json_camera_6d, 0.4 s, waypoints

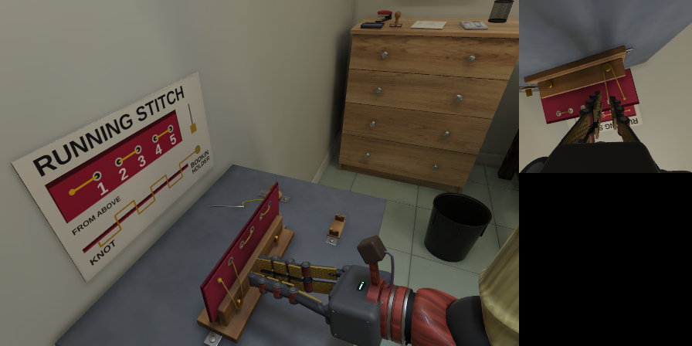R 9 160 467, -81 -3 58, -56 31 -77, 16. Camera 506, -6 -82 -57
{"arm": {"position": [0.009, 0.160, 0.467], "rotation": [0.157, 0.949, 0.274, -0.560, 0.314, -0.767], "gripper": 0.016}}

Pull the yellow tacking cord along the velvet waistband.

{"arm": {"position": [0.003, 0.180, 0.481], "rotation": [0.098, 0.832, 0.546, -0.442, 0.527, -0.725], "gripper": 0.016}}
